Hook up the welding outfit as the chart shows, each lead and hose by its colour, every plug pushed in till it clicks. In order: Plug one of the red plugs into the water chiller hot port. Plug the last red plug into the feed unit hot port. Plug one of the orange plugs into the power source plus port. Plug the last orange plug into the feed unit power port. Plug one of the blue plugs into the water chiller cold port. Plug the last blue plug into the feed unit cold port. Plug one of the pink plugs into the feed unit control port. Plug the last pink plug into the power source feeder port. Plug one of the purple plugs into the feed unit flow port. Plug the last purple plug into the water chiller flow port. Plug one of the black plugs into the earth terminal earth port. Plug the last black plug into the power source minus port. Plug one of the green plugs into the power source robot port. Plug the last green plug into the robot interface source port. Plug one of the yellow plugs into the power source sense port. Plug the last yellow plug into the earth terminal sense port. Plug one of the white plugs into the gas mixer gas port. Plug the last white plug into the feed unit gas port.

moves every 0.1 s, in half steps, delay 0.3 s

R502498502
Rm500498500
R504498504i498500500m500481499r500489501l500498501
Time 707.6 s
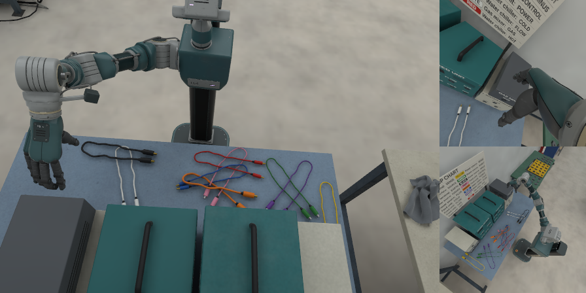C560 R420668328500600501491501400096t515488623i521606624m504606625r487607622l472604602e408675411

Ri496500500m500456485r500458494l502476507
Ri495500500m502446462r502437467l506446496
Rm502461457r503451448l507440468
Ri498500500m502484471r502479458l505464455
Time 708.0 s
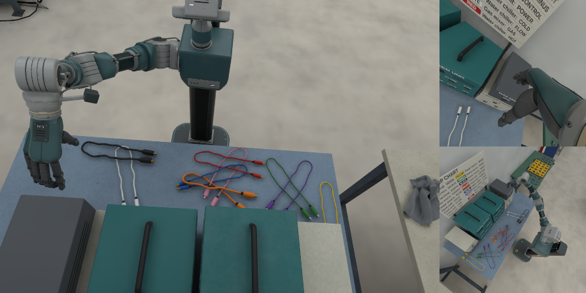C560 R420668328500600501491501400096t515488623i520606624m504593625r487598623l472602604e409675411

Rl501490466
Rm500499494l500501485
Rm500500495r500500498
Rr500500498l500501497 E500489
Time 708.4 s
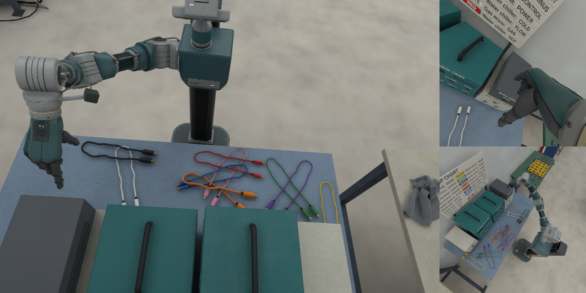C560 R420668328500600501491501400072t515488623i515605624m506544579r490539571l479538566e408675411

Rr500500498 E499464
Rr500500498 E498432
Rl501500500 E497409
Rr500501499 E497405
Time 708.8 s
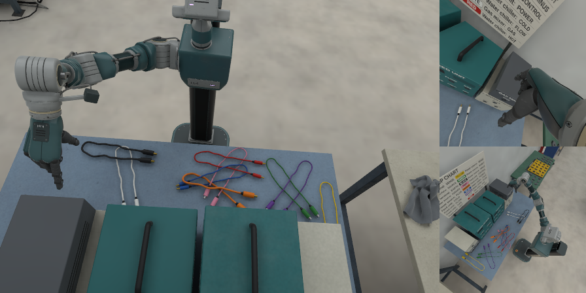C560 R420668328500600501491501400072t515488623i515606624m506544574r490539568l478539560e408675411

Rr500501499 E498424
hold
hold
hold
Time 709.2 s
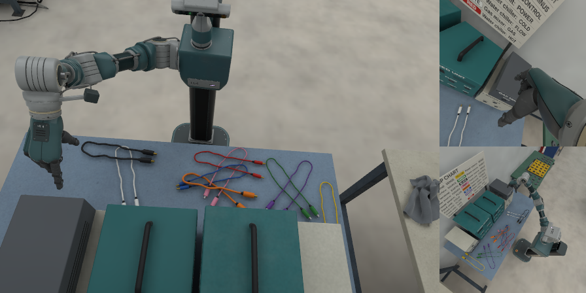C560 R420668328500600501491501400072t515488623i515606624m506544574r490540567l479539560e408675411

hold
hold
hold
hold
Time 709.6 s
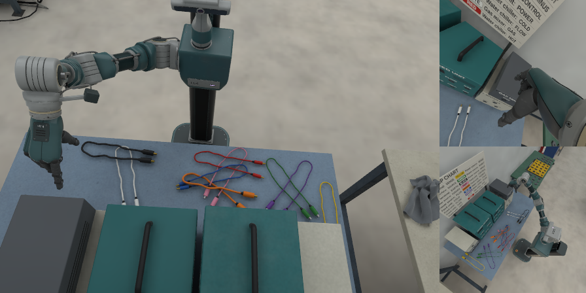C560 R420668328500600501491501400072t515488623i515606624m506544574r490540567l479539560e408675411

E500507
E500529
E500562
E500594
E500614
E500616
E500598
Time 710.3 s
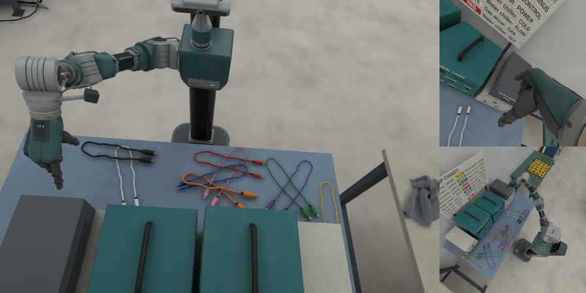C560 R420668328500600501491501400072t515488623i515606624m506544574r490540567l479539560e408675411

E500564
hold
hold
hold
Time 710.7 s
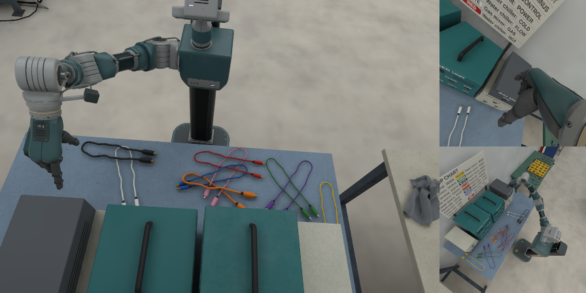C560 R420668328500600501491501400072t515488623i515606624m506544574r490540567l479539560e408675411

hold
hold
hold
hold
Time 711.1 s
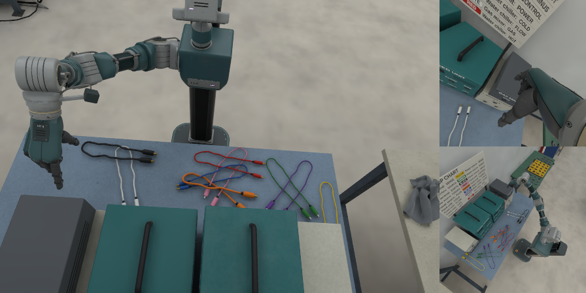C560 R420668328500600501491501400072t515488623i515606624m506544574r490540567l479539560e408675411

R502494502
R502484502e500486498
R504470502e498474500
R504460504e498462500
R502452504e504456500
R502446502e508450498
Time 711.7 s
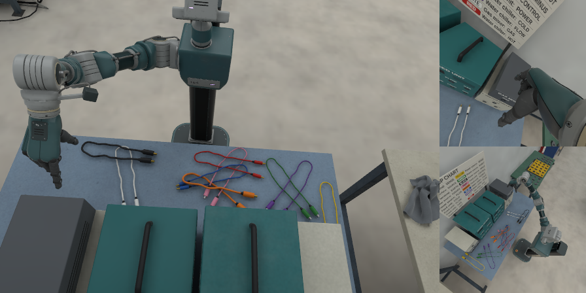C560 R420666328500600501491501400072t515488623i515606624m506544574r490540567l479539560e409674411

R504448502e506452498
R504454502e502456498
R502454504e502456500
R502456504e502458500
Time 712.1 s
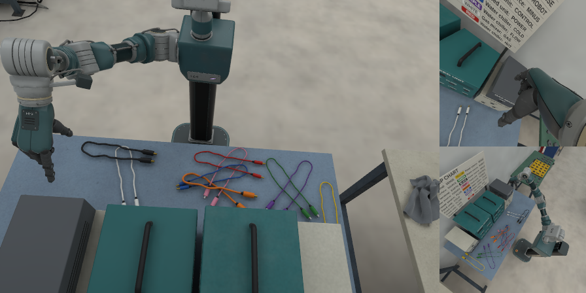C560 R420654328500600501491501400072t515488623i515606624m506544574r490540567l479539560e410661411

R504460504e500462498
R504458502e500462498
R502456502e500458498
R502456502e500458500
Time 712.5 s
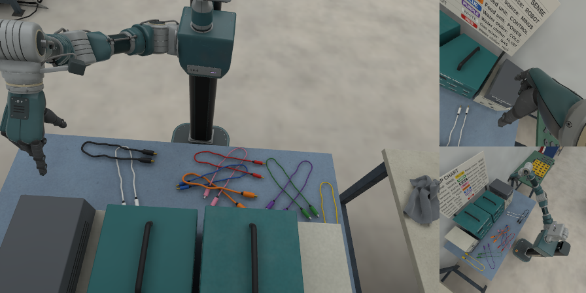C560 R420645328500600501491501400072t515488623i515606624m506544574r490540567l479539560e410652411

R504458504e498460500
R504456504e500458500
R504456504e502458498
R502458502e500460498
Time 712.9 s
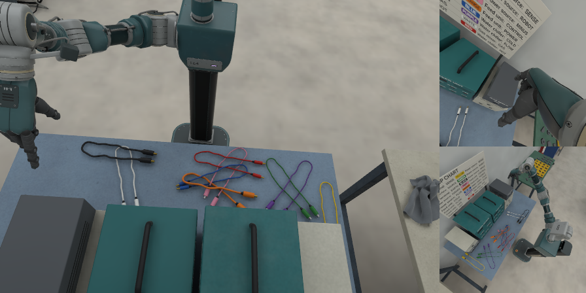C560 R420636328500600501491501400072t515488623i515606624m506544574r490540567l479539560e410643411

R502456502e500458498
R502458504e498460500
R504466504e494468500
R504478504e494478500
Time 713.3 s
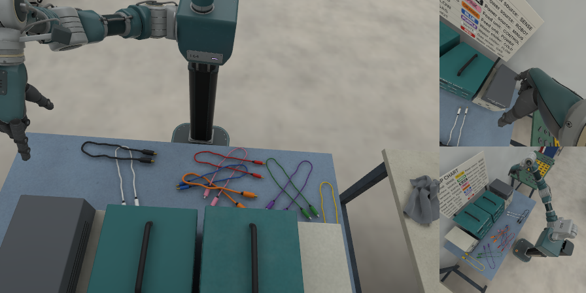C560 R420628328500600501491501400072t515488623i515606624m506544574r490540567l479539560e410637411

hold
hold
hold
hold
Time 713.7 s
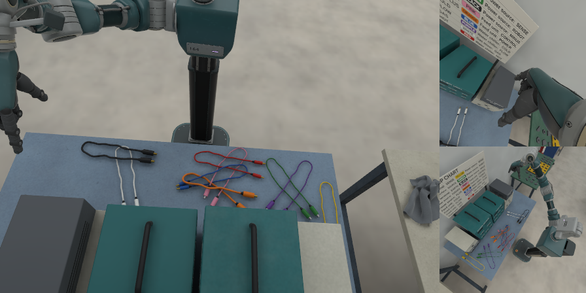C560 R420622328500600501491501400072t515488623i515606624m506544574r490540567l479539560e408629411

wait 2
R506498502
R512500497498498494500
R522502493495498488500
R530502491493498482500
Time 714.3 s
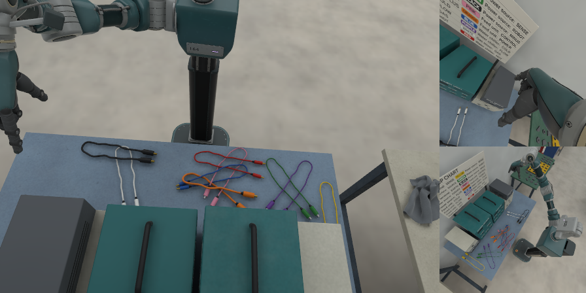C560 R420622328500600501491501400072t515488623i515606624m506544574r490540567l479539560e409629411

R540502488493496476500
R547502486491494468500
R557498486490494460500e492526494
R564494487490494452500e488528497
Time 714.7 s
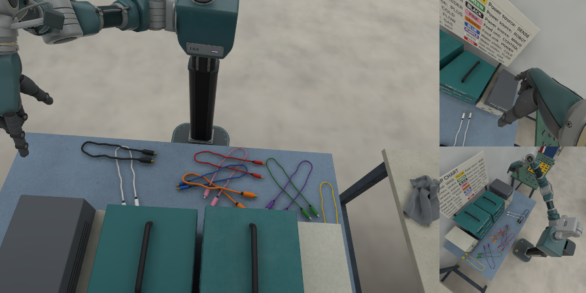C560 R424623326507600498492499400072t515488623i515606624m506544574r490540567l479539560e408631410

R570486491492494444500e490534494
R572478497493494436500e490540490
R570468503497492428500e490546490
R566456509501490422500e488548497
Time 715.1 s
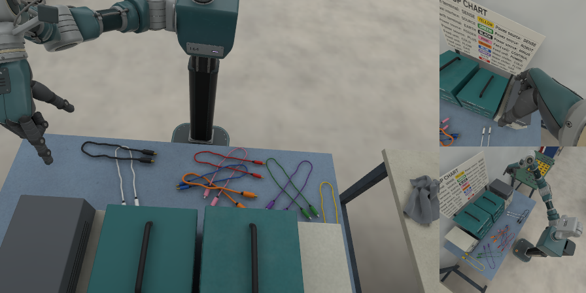C560 R438622322539592492495493400072t515488623i515606624m506544574r490540567l479539560e406638409

R559446516506490416500e490550494
R547438524512488409500e488560499
R529434531518484403500e488566499
R509434534524480401500e490572500
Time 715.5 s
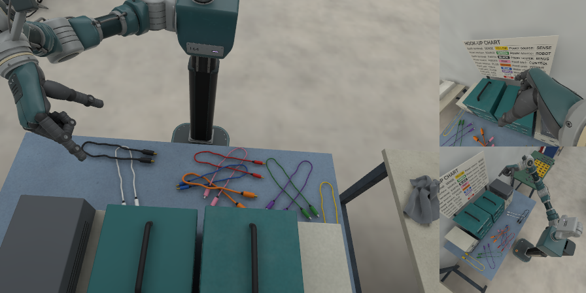C560 R454613322581559495498494400072t515488623i515606624m506544574r490540567l479539560e404647407

R491438534530476399500e492576500
R471450531538472398500e494582504
R453470524542468398500e498588504
R439490515546464402500e502594510
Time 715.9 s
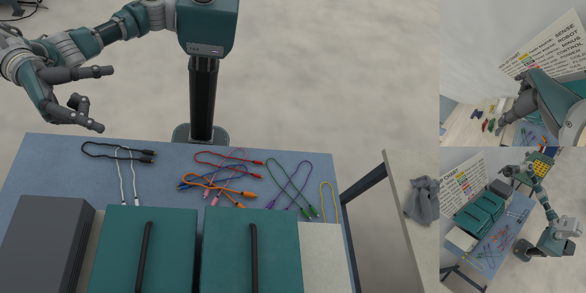C560 R459599328600502507507505400072t515488623i515606624m506544574r490540567l479539560e402657407

R428512505548460404500e505596516
R420532497548458406500e507594520
R411552490550458408500
R405572486552458408500
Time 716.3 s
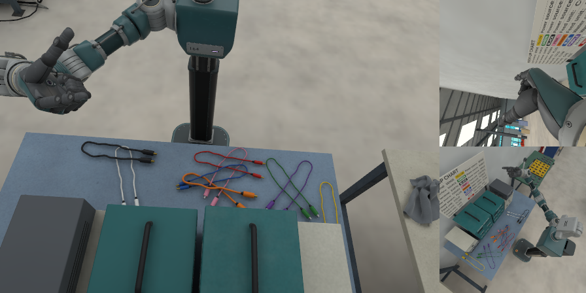C560 R446589333564425515543519412072t515488623i515606624m506544574r490540567l479539560e401679410

R403592482554456408500
R405612480554454408500e510588550
R409628482552454408500e508582558
R419644485552456408500e511580564
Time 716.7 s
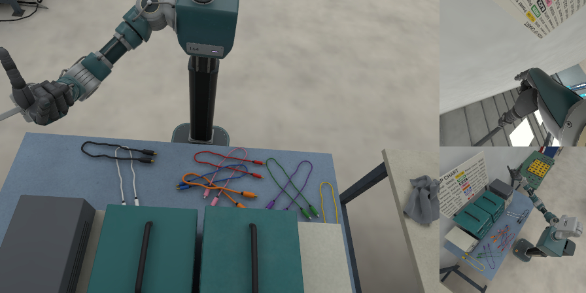C560 R424601329501401489577507436072t515488623i515606624m506544574r490540567l479539560e402699417

R436656493552456408500
R450664502552456410500
R461666514550458410500
R469664527550462410500
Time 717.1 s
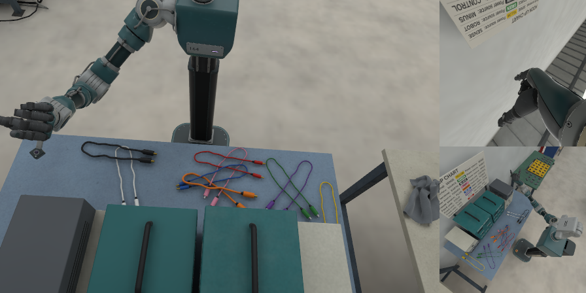C560 R403630324452431446587470460072t515488623i515606624m506544574r490540567l479539560e404716431

R478660539550466410500
R480652553552470412500
R481642565552476412500
R479624575550484414500e494508584
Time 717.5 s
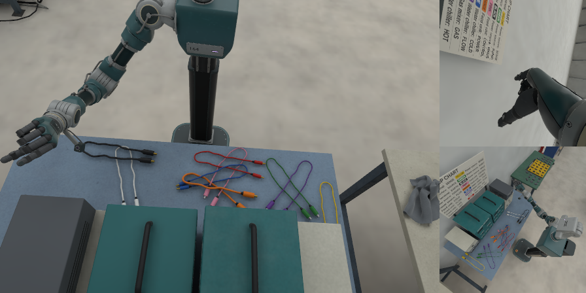C560 R394663325446486417568436466072t515488623i515606624m506544574r490540567l479539560e405725445

R481604577547492420500e489498579
R483584577543500426500e485490571
R485572577541506432500e485486563
R485560575539508438500e484484557
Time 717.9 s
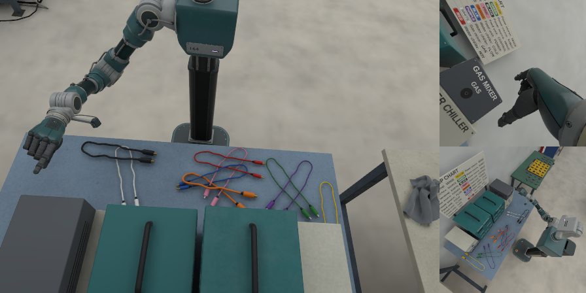C560 R390699340477552417521420444072t515488623i515606624m506544574r490540567l479539560e404729468

R487548573536510444500e484480551
R491538568534514449500e484478547
R493532564532516453500e486478543
R495526560530516459500e488478539
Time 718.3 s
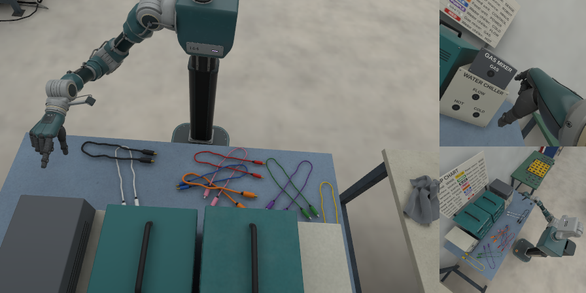C560 R387715357507577437483438423072t515488623i515606624m506544574r490540567l479539560e402727480

R496522556526516463500e487480535
R498516552525516469500e489480530
R500512546523514473500e491482526
R500508540519514477500e491482520
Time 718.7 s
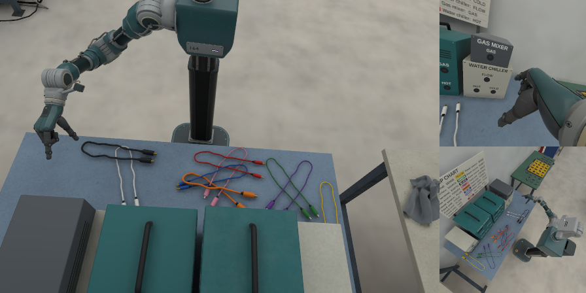C560 R386722371528584453457467416072t515488623i515606624m506544574r490540567l479539560e399723489

R501508534517512479500e493486518
R501506528513510483500e495488514
R501502520509508488500e494490510
R503502514508506492500
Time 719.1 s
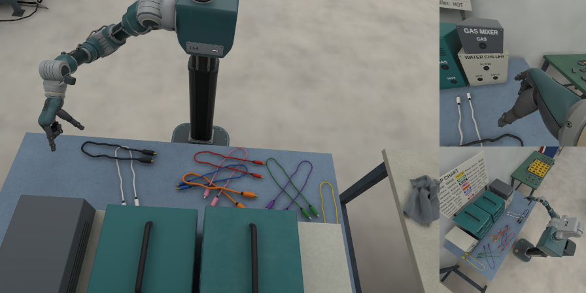C560 R386725381539583461443489418072t515488623i515606624m506544574r490540567l479539560e398719494

R502500508
R502500504
hold
hold
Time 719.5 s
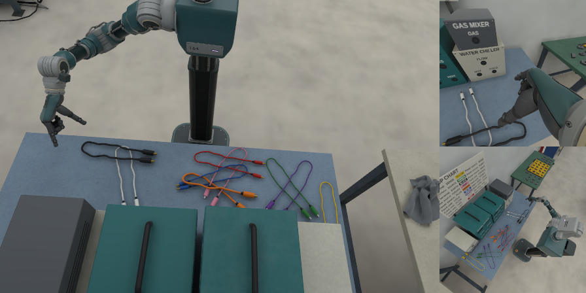C560 R386726385545582465438500421072t515488623i515606624m506544574r490540567l479539560e397718496

hold
hold
R504498502
hold
R504498502
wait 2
E499499
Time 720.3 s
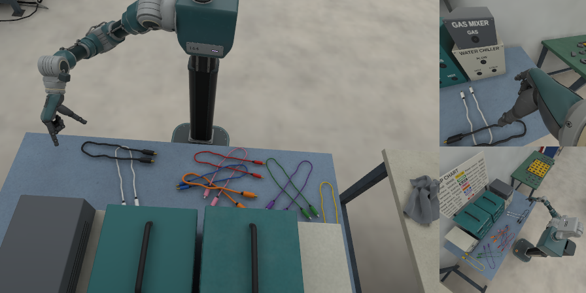C560 R386725385544582465438500421072t515488623i515606624m506544574r490540567l479539560e397718496

E484496
E457490
E432485
E423482
E438486
hold
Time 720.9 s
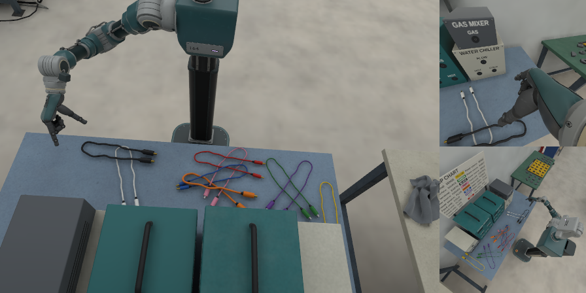C560 R386725385544582465438500421072t515488623i515606624m506544574r490540567l479539560e397718496

hold
hold
hold
hold
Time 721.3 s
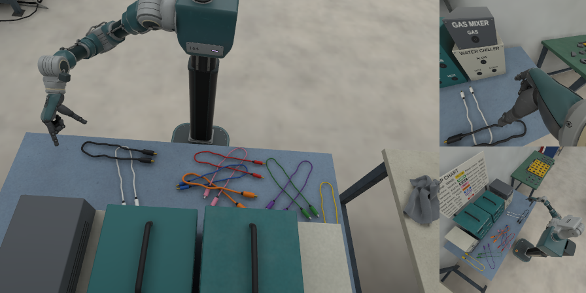C560 R386725385544582465438500421072t515488623i515606624m506544574r490540567l479539560e397718496

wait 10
R506500500
R527504493500498500500t500505501i500496501
R555510486503494501500t500507502i500493502
R580516478503490501500t500512501i500489501
R594518472502490504500t500512499i500491500
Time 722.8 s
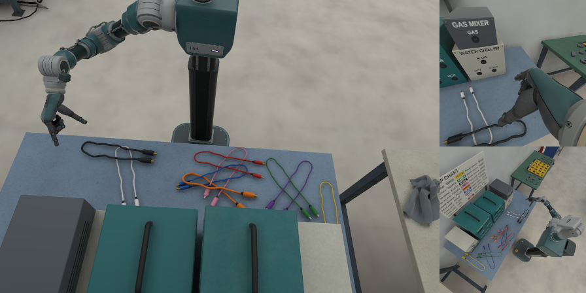C560 R387726385544582465438500421072t515488623i515606624m506544574r490540567l479539560e397718496

R600520469502490504500t500510496i500489494
R602520470501488502500t500508492i500488487
R601520471501488502500t501511484i501488483
R601518473501488502500t501510486i501490489
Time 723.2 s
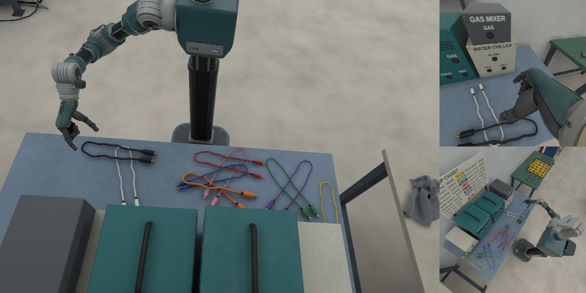C560 R401729381545583469443500418053t515501625i515593625m506544574r490540567l479539560e398720493

R604518479501488502500t500511490i501490495
R604516485501490502500t500511497i501490499
R604516494501492502500t500506499i500495500
R606514499501492502500t500502500i500497500
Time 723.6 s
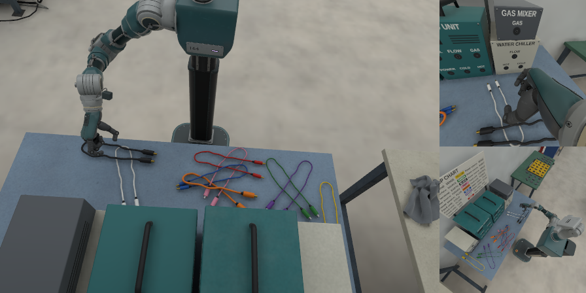C560 R425734373547585474451500413029t517516608i516576608m506544574r490540567l479539560e400725482

R607514503501492502500
R607512503501492502500
R607514503501492502500t501502500
R606514504501492502500t501503499i501496499m500500499r500500499l500500499
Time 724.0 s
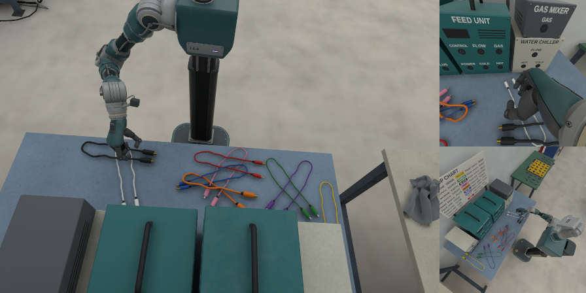C560 R447737372547585478457500410018t516523607i517568608m506544574r490540567l479539560e408732474

R606514504501492502500t500501500i500499500m501500500l500499500
R607512503501492502500t500501499i500498499m500500501l500499500
R607514503501492502500t500501500i500501500m500500501
R606514506501490502500
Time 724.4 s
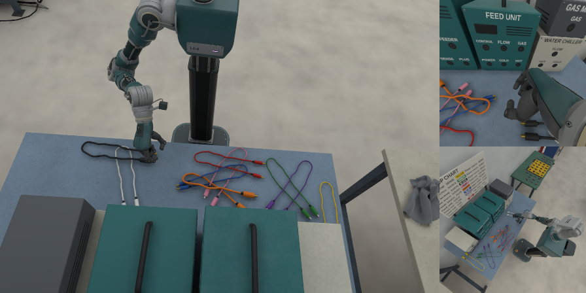C560 R470740372547586481462500407014t517526606i518566607m506544574r490540566l479539559e420740466

R605514513501490502500l500501500
R603516518501492502500
R603516524501492502500e555510486
R603516529501490502500e528500469
